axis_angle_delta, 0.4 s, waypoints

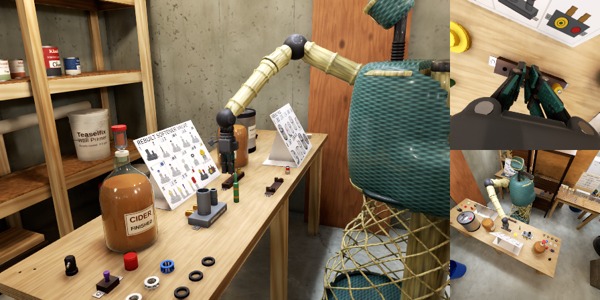R 634 285 67, -1 0 -100, 34 -94 0, 10. Base. Camera -308 1374 564, 64 -72 -27, -76 -65 -4

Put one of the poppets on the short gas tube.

position: 1.5 -1.7 14.1; rotation: 0.53 -0.84 -0.04 0.2; gripper: 0.7
